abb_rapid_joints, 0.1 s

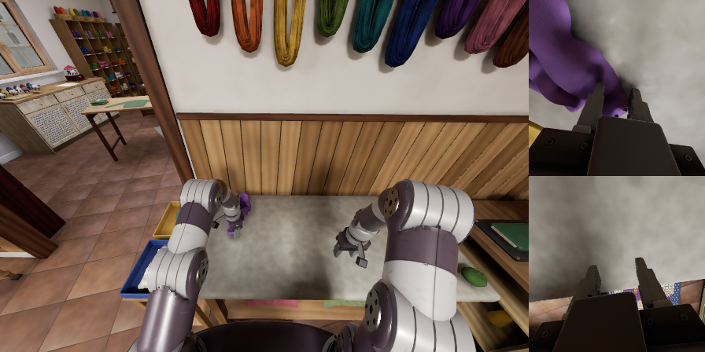R joints 22 11 33 108 6 24 -28, 386 -302 966, 8 1 -100, 0 -100 -1, 50. L joints -6 57 1 87 -2 33 -54, 542 149 876, 3 1 -100, -88 -47 -3, 35. Torso joints 740. Base. Camera 40 10 1629, 78 0 -63, 0 -100 1
T_ROB_R: MoveAbsJ [22.3,10.7,32.8,108.0,6.1,24.4,-27.8], vmax, fine, tool0;
T_ROB_R: g_MoveTo 50.1;
T_ROB_L: MoveAbsJ [-6.1,56.7,1.1,87.3,-2.4,32.9,-53.6], vmax, fine, tool0;
T_ROB_L: g_MoveTo 34.9;
Set_torso [740.1];
Set_base [0.0,0.0,0.0];

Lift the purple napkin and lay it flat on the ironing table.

T_ROB_L: MoveAbsJ [-6.0,57.5,0.8,86.1,-3.2,33.2,-53.1], vmax, fine, tool0;
T_ROB_L: g_MoveTo 29.8;
